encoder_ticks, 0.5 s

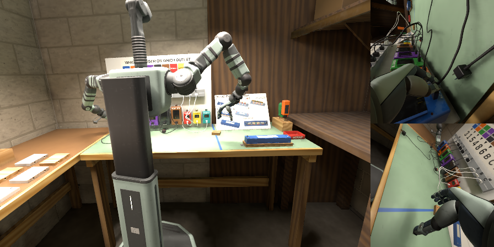R joints 143 29 -52 116 -54 -31 -98, 327 -379 177, 0 1 -100, 43 90 1, 76, tips 13 -5 104, 18 83 105, 3 84 105, -10 84 102. L joints 106 58 -22 66 -65 -22 -116, 436 518 69, 56 15 -82, -25 97 0, 0, tips 14 -35 105, 21 -42 106, 6 -48 104, -8 -34 50. Torso joints 829. Base. Camera -803 -497 447, 92 30 -25, 30 -95 -5
3671,2375,1462,3366,1435,1697,930,76,13,-5,104,18,83,105,3,84,105,-10,84,102,3249,2711,1798,2800,1310,1794,729,0,14,-35,105,21,-42,106,6,-48,104,-8,-34,50,829,0,0,2048

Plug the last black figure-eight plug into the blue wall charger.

3670,2375,1464,3365,1436,1696,932,76,13,-5,104,18,83,105,3,84,105,-10,84,102,3279,2714,1779,2840,1321,1810,692,0,14,-38,101,20,-48,106,5,-51,103,-8,-34,53,829,0,0,2048
